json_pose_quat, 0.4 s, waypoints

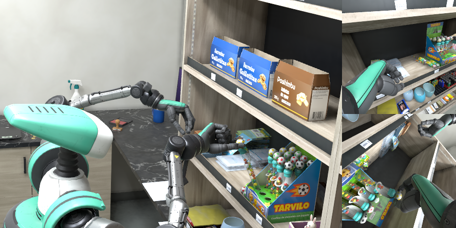R 509 -139 198, 95 -31 3, 32 95 -1, 9, tips 15 31 124, 15 64 126, 7 45 62, -10 43 56, -22 42 51. L 472 196 124, 20 -56 -81, -95 10 -30, 5, tips 15 -37 125, 21 -57 125, 4 -57 125, -13 -57 122, -28 -60 109. Base. Camera -201 -1465 745, 33 89 -30, 94 -33 5
{"right": {"position": [0.509, -0.139, 0.198], "rotation": [0.707, 0.107, 0.689, -0.119], "gripper": 0.009, "thumb": [0.015, 0.031, 0.124], "index": [0.015, 0.064, 0.126], "middle": [0.007, 0.045, 0.062], "ring": [-0.010, 0.043, 0.056], "little": [-0.022, 0.042, 0.051]}, "left": {"position": [0.472, 0.196, 0.124], "rotation": [0.106, 0.604, -0.734, 0.293], "gripper": 0.005, "thumb": [0.015, -0.037, 0.125], "index": [0.021, -0.057, 0.125], "middle": [0.004, -0.057, 0.125], "ring": [-0.013, -0.057, 0.122], "little": [-0.028, -0.060, 0.109]}, "base": [0.000, 0.000, 0.000]}

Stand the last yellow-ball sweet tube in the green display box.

{"right": {"position": [0.509, -0.138, 0.190], "gripper": 0.000, "thumb": [0.015, 0.039, 0.122], "index": [0.016, 0.054, 0.123], "ring": [-0.010, 0.043, 0.055], "little": [-0.021, 0.042, 0.051]}, "left": {"thumb": [0.015, -0.037, 0.124], "little": [-0.028, -0.059, 0.109]}}
